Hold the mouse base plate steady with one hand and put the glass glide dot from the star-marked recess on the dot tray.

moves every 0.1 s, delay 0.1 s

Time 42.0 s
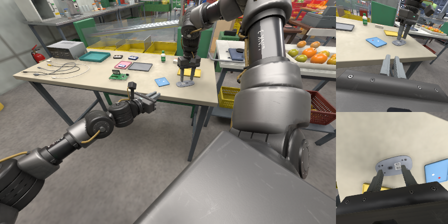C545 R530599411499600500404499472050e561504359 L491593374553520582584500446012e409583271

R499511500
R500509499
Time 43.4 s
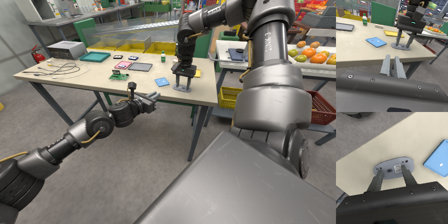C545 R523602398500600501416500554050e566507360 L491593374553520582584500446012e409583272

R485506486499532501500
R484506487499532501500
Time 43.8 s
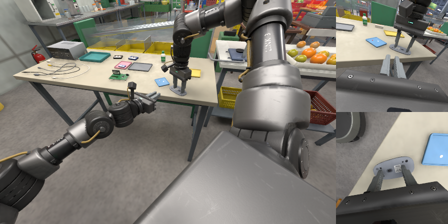C545 R517602393500600500447500585050e565507361 L491593374553520582584500446012e409583272

R482506492500532500500
R480506494500532501500
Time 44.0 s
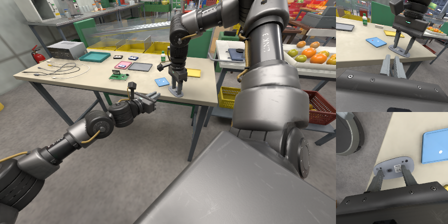C545 R513602391500600500467500594050e562508362 L491593374553520582584500446012e409583272

R480506495500532501500
R480506497500532500500
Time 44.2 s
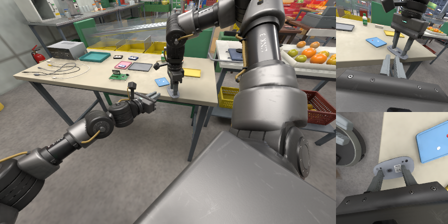C545 R509602390500600500488500599050e560508362 L491593374553520582584500446012e409583272

R480506499500530500500
R483506500500526500500
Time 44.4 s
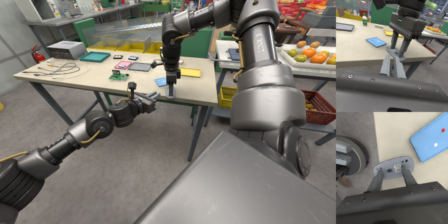C545 R506602389500600500505500600050e558508362 L491593374553520582584500446012e409583272

R486506501500522501500
R490506501500516501500
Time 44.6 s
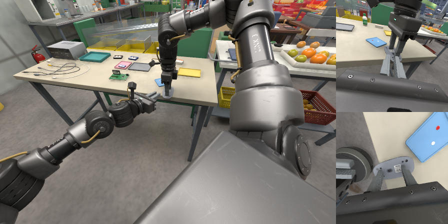C545 R502602389500600500525500597050e554509363 L491593374553520582584500446012e409583272

R493506501500511500500
R497506501500506500500
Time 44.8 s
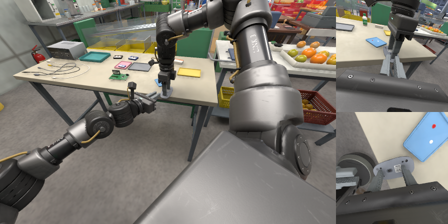C545 R501602389500600500531500595050e554509363 L491593374553520582584500446012e409583272

hold
R500506501
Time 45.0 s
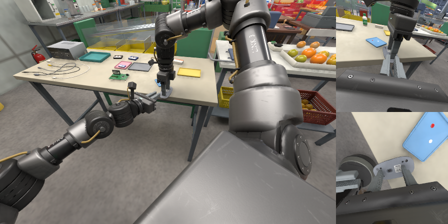C545 R501602390500600500534500594050e553509364 L491593374553520582584500446012e410583272

hold
hold
R500503501500500500464 L502501504
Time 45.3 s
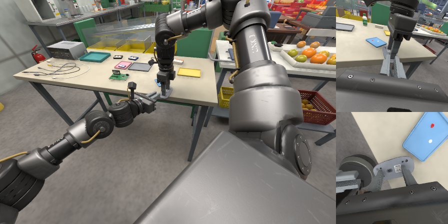C545 R500602390500600500535500594050e553509364 L491593374553520582584500446012e409583272

R500499501 L504502508
R500493504 L508502512
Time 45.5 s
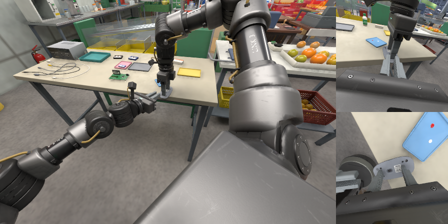C545 R500602390500600500535500594050e553509364 L491593374553520582584500446012e410583272

R499488507 L510502515
R498489511 L511502515
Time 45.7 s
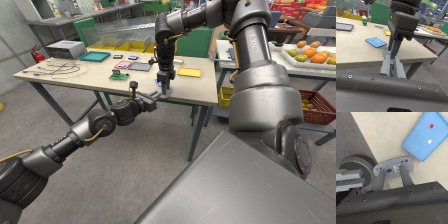C545 R501600390500600500535500594025e553508362 L493594377554520582584500445012e414582274

R498494514 L510503516
R498499516 L509505516
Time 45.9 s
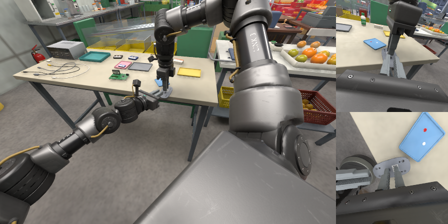C545 R500598392499600500535500594014e552507362 L495594380554520582584500445012e416582275

R497501517 L510507516
R497502515 L509508513
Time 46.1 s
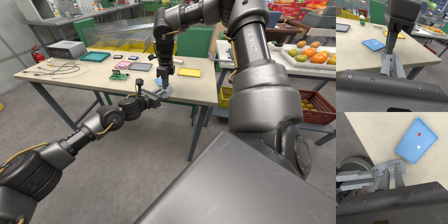C545 R500598396500600500535500594014e549508363 L497595384554520582584500445012e422582277

R498504512 L507508510
R499505508 L504507506
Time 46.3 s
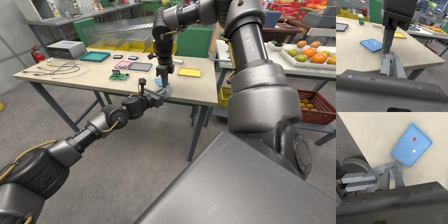C545 R499599399499600500535500594014e547509363 L499597387553520582584500445012e425582278

R499505504 L503506504
R500504501 L501506502
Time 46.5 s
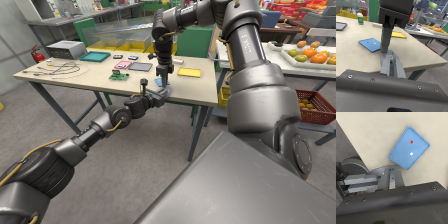C545 R499600400500600500534500594014e547509363 L500598387554520582584500445012e426582278

R500503500 L501505500
R500502500
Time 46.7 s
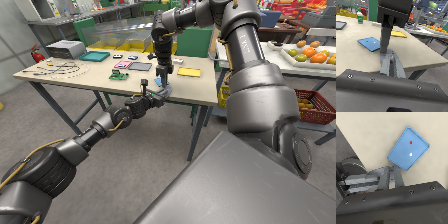C545 R499601401500600500535500594014e547510364 L500600388553520582584500445012e428583279

hold
L499503500
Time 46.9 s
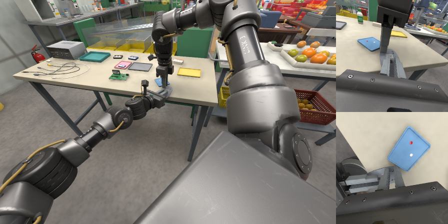C545 R499601401500600500535500594014e547510364 L500600388553520582584500445012e428583279

hold
hold
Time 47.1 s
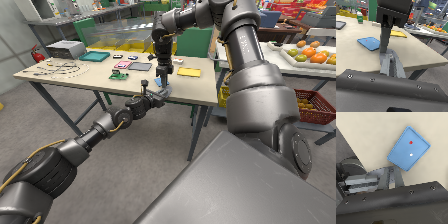C545 R499601401500600500535500594014e547510364 L500600388553519582584500445012e428583279

R500501500500500500496
R500502501
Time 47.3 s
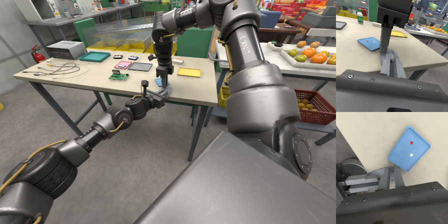C545 R499601401500600500535500594014e547510364 L500600388553519582584500445012e428583279

R500504501
R500505500
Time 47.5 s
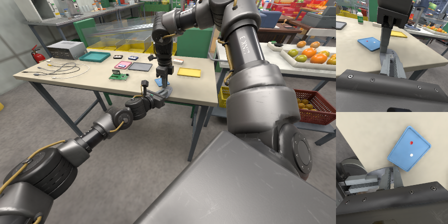C545 R499601401500600500535500594009e546511364 L500600388553519582584500445012e428583279

R500504500
hold
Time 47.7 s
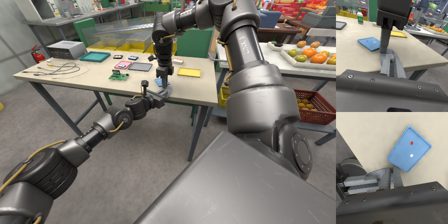C545 R499602401499600500535500594009e546511364 L500600388553519582584500445012e428583279

hold
R501503500500500500503
R501503500500500500503
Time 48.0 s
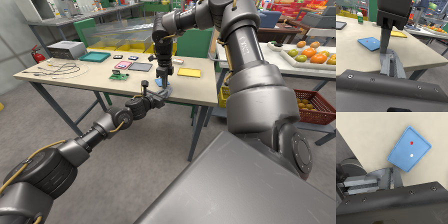C545 R499602401499600500535500594009e547511364 L500600388553519582584500445012e428583279

R501503500500500500503
R500503500499500500495
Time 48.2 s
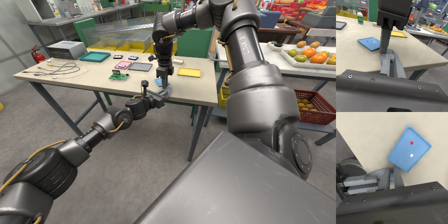C545 R499602401499600501535500594012e547511364 L500600388553519582584500445012e428583279

hold
hold
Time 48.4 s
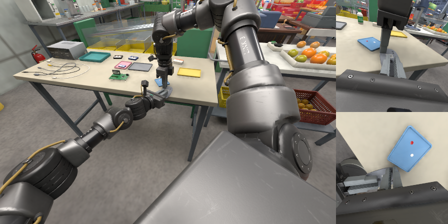C545 R499602401499600500535500594005e547511365 L500600388553519582584500445012e428583279

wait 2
R500503500500500500505
hold
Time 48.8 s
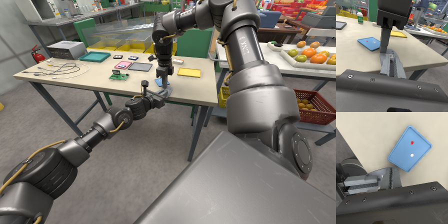C545 R499602401499600500535500594005e546511365 L500600388553519582584500445012e428583279

hold
R501504501
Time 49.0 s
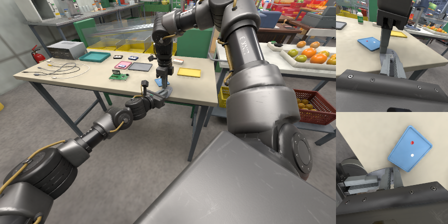C545 R499602401499600500535500594010e547511365 L500600388553519582584500445012e428583279

hold
hold
R501501501
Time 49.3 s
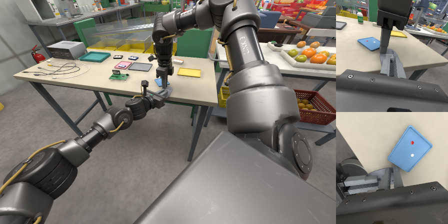C545 R499602401499600500534500594010e547511365 L500600388553519582584500445012e428583279

R500499501
R500499501
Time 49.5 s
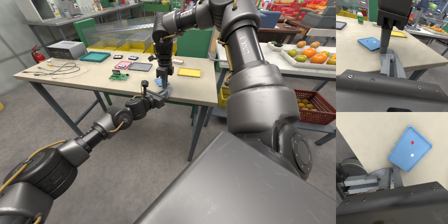C545 R499602401499600500535500594010e547511364 L500600388553519582584500445012e428583279

R500499501
R500501501
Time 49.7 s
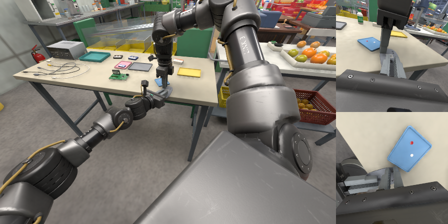C545 R499602401499600500535500594010e547511364 L500600388553519582584500445012e428583279

R500504500
R500504500
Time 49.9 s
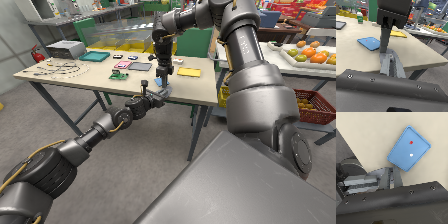C545 R499602401499600500535500594010e547511364 L500600388553519582584500445012e428583279

hold
hold
R500503500500500499503
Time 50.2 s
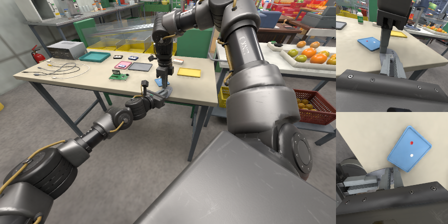C545 R499602401499600500535500594010e547511365 L500600388553519582584500445012e428583279

R500503500500500499503
R500503500500500500497
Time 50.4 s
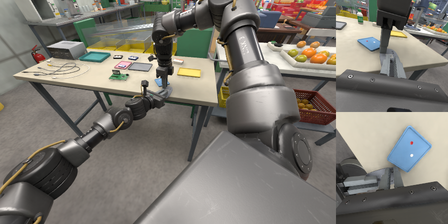C545 R499602401500600500535500594013e546511364 L500600388553519582584500445012e428583279

hold
hold
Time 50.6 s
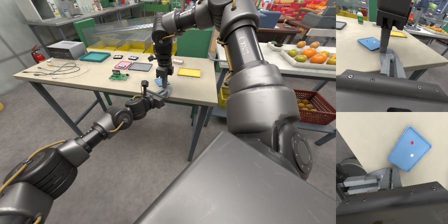C545 R499602401500600501535500594005e546511364 L500600388553519582584500445012e428583279

hold
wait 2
R500503500500500500505
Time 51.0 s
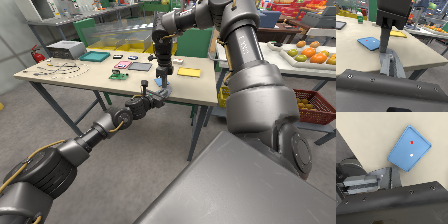C545 R499602401500600501535500594005e546511364 L500600388553519582584500445012e428583279

hold
hold
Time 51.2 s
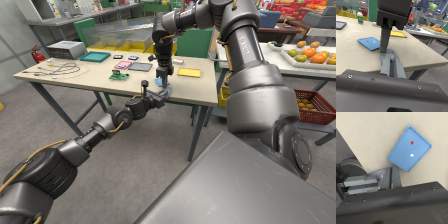C545 R499602401499600501535499594010e546511364 L500600388553519582584500445012e427583279

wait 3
R500501499
R499499499
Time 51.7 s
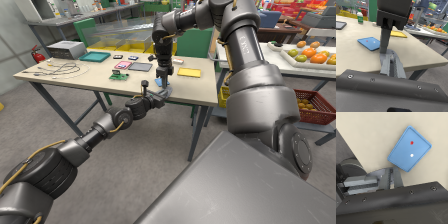C545 R499602401499600501535499594010e546511364 L500600388553519582584500445012e428583279

R499499499
hold
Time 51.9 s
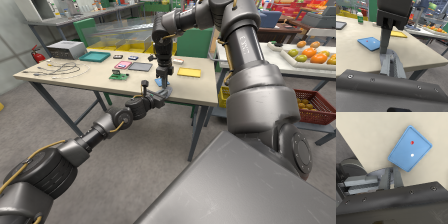C545 R499602401500600501535500594010e546510364 L500600388553519582584500445012e428583279

R500502499
R500504500
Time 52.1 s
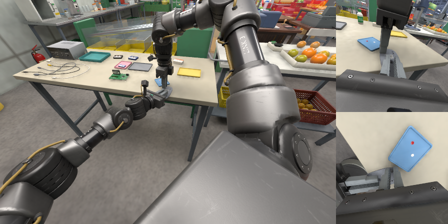C545 R499602401500600501535500594010e546510364 L500600388553519582584500445012e428583279

R500504500
hold
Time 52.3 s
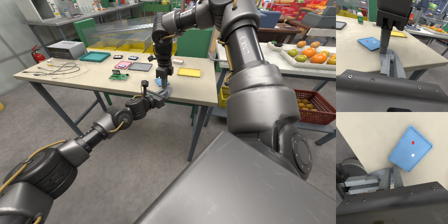C545 R498602401499600501535500594010e546511364 L500600388553519582584500445012e427583279

hold
R500503500499500500497
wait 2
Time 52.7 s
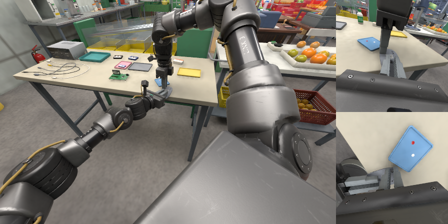C545 R498602401499600500535500594007e546511364 L500600388553519582584500445012e428583279

hold
hold
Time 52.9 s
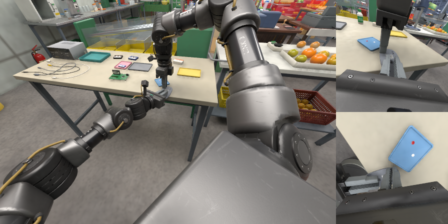C545 R498602401499600500535500594004e546511364 L500600388553519582584500445012e428583279

hold
R500504501500500500506
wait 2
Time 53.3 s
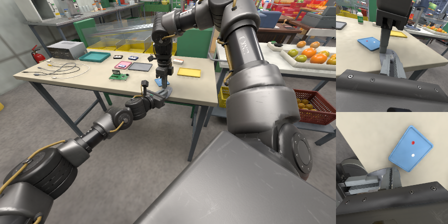C545 R498602401499600500535500594007e546511365 L500600388553519582584500445012e428583279

hold
hold
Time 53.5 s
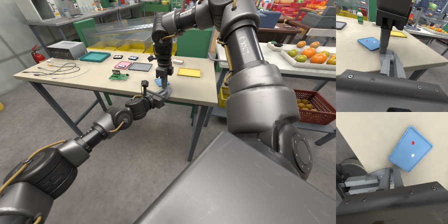C545 R498602401499600500535500594010e546511364 L500600388553519582584500445012e428583279

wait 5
R500501499
R500499497
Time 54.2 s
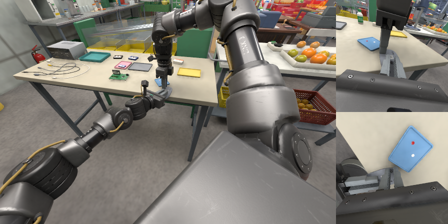C545 R498602401499600500535500594010e546511364 L500600388553519582584500445012e427583279

hold
hold
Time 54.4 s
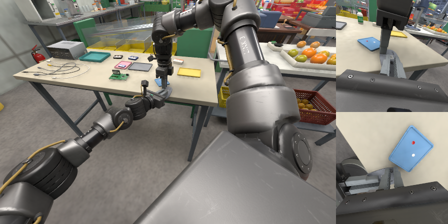C545 R498602400500600500535500594010e547510364 L500600388553519582584500445012e428583279

R500502500
R500504500e500505503
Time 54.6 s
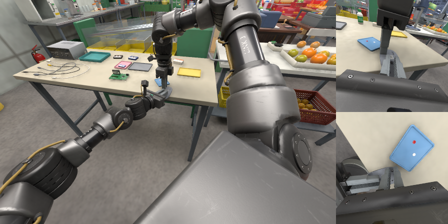C545 R498602400499600500535500594010e547510364 L500600388553519582584500445012e428583279

R500504500
hold
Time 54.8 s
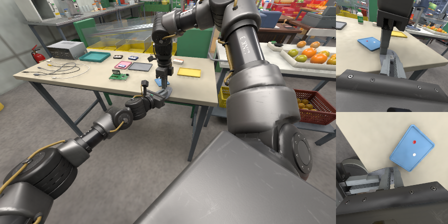C545 R498602400500600500535500594010e547511365 L500600388553519582584500445012e428583279

hold
R500503500500500500497
hold
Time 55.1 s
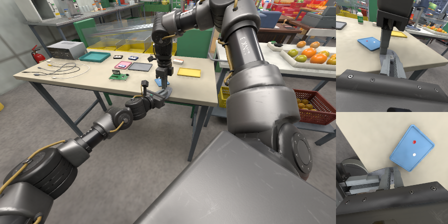C545 R498602400499600500535500594010e547511365 L500600388553519582584500445012e428583279

hold
hold
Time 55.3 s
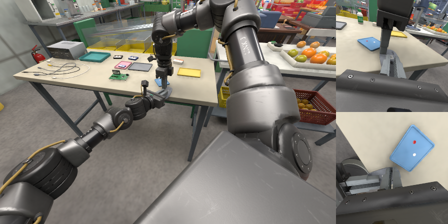C545 R498602400499600501535500594005e547511365 L500600388553519582584500445012e428583279

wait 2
R500503501499500499505
hold
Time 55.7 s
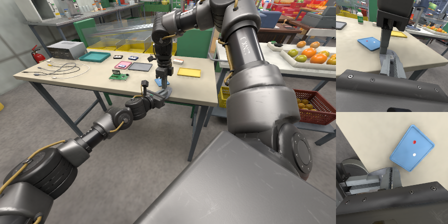C545 R498602400500600500535500594006e547511365 L500600388553519582584500445012e427583279

hold
hold
